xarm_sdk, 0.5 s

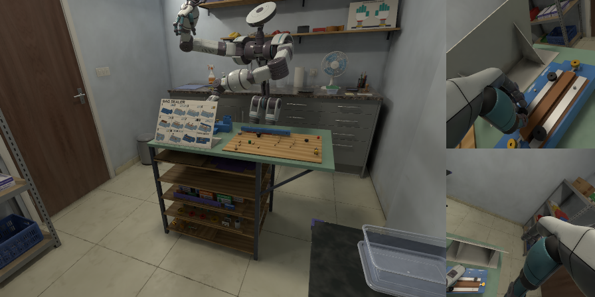R 649 -220 1494, 0 0 -100, 100 0 0, 119, tips 21 -14 152, 30 130 154, 6 130 155. L 657 -60 917, 0 3 -100, -100 3 0, 14, tips 22 -41 153, 33 -76 154, 9 -75 155. Base. Camera 1834 1043 1395, -70 -58 -41, -63 78 -4
right.set_servo_cartesian([649.2, -219.9, 1494.2, 180.0, -0.1, 90.1])
right.set_gripper_position(850)
right.move_thumb(21.3, -13.6, 151.9)
right.move_index(30.0, 129.6, 153.6)
right.move_middle(5.7, 130.3, 154.5)
left.set_servo_cartesian([656.6, -60.3, 916.9, -179.8, 1.6, -91.7])
left.set_gripper_position(98)
left.move_thumb(21.8, -41.3, 153.1)
left.move_index(33.4, -75.5, 154.2)
left.move_middle(8.8, -75.5, 154.6)
base.move(0.0, 0.0, 0.0)

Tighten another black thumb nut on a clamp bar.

right.set_servo_cartesian([649.7, -220.7, 1494.3, 180.0, -0.1, 90.1])
right.move_thumb(21.2, -13.5, 151.9)
left.set_servo_cartesian([658.0, -59.3, 916.3, -180.6, 0.4, -135.3])
left.set_gripper_position(0)
left.move_thumb(20.9, -47.1, 151.1)
left.move_index(33.2, -73.1, 153.2)
left.move_middle(8.8, -73.2, 153.6)
